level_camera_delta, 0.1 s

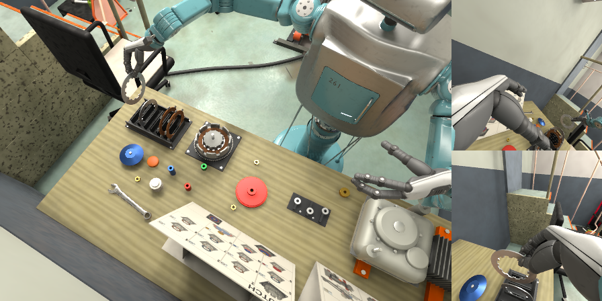R -329 700 649, -26 81 -52, -86 5 51, 0, tips 15 42 124, 25 52 125, 7 53 125. L 313 513 227, -70 26 67, 70 7 71, 96, tips 15 12 123, 21 -106 124, 4 -106 125. Base. Camera 977, -1 90 44, 100 1 0

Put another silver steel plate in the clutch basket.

R530485489491502483500t505537478i493480490m497481488 L500500500 B500500500
